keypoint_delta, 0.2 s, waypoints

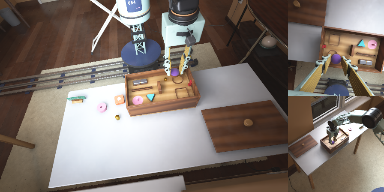R 94 478 438, -1 100 1, -99 -1 -11, 46. Camera 1363, -9 84 53, 99 10 0

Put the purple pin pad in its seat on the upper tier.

R518520501494499497509501499
